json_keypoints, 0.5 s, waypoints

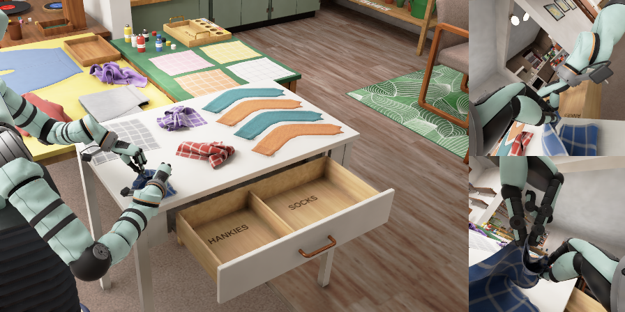R 500 -111 925, 39 66 -64, 66 29 69, 0, tips 10 33 105, 15 42 105, 5 37 52. L 427 -110 963, 31 -25 -91, -68 61 -40, 0, tips 12 -32 106, 14 -44 106, 6 -38 53. Base. Camera -6 -1325 1853, 44 71 -55, 85 -52 2
{"right": {"points": [453.4, -189.6, 1002.1, 493.9, -113.6, 917.9, 507.1, -107.9, 931.8], "thumb": [10.3, 32.7, 105.3], "index": [15.1, 41.8, 105.2], "middle": [5.5, 37.5, 52.5]}, "left": {"points": [389.4, -79.4, 1072.7, 420.2, -103.9, 959.0, 433.9, -116.1, 967.0], "thumb": [12.1, -32.4, 105.6], "index": [13.9, -43.6, 105.6], "middle": [5.6, -38.1, 52.6]}, "base": [0.0, 0.0, 0.000]}

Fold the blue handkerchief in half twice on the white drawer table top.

{"right": {"points": [480.4, -188.7, 1010.8, 506.6, -112.2, 921.6, 515.9, -101.5, 935.7], "thumb": [14.4, 53.4, 97.5], "index": [17.1, 24.1, 97.1], "middle": [5.5, 36.8, 53.0]}, "left": {"points": [378.9, -74.7, 1051.2, 417.6, -102.5, 940.6, 431.6, -113.2, 950.0], "thumb": [14.2, -52.9, 97.5], "index": [17.3, -25.0, 97.5], "middle": [5.7, -38.2, 52.5]}, "base": [0.1, 0.5, -0.001]}
